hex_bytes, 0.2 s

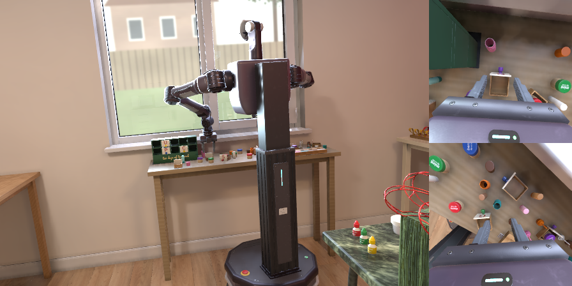R 317 360 2117, 0 100 0, 67 0 74, 46. L -70 417 2081, -4 96 28, 99 0 14, 59. Base. Camera 481, -1 17 98, 100 7 0

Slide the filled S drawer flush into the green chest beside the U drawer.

8008008008008008009507EC8187D67FE7FE80D768800800800
